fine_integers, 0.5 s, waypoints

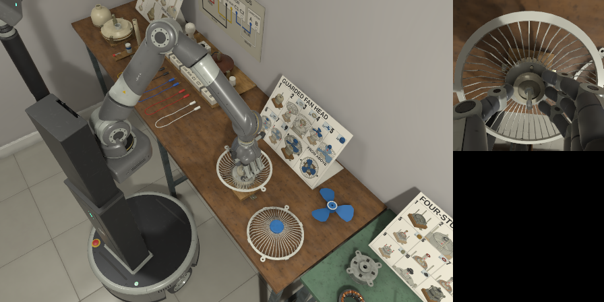R 352 -399 134, 0 0 -100, -17 -99 0, 53, tips 0 -38 176, 30 30 177, 0 38 179, -30 30 177. Base. Camera -333 -897 1388, 45 39 -80, 65 -76 0
35223,-39874,13412,-31284,2681,-4,5257,0,-3752,17595,3034,3025,17750,0,3836,17890,-3034,2968,17745,0,0,0

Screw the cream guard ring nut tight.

35314,-39914,13282,-25608,18166,-10,3729,0,-3108,17484,3034,2977,17752,0,2986,17689,-3034,2925,17748,0,-1,-1
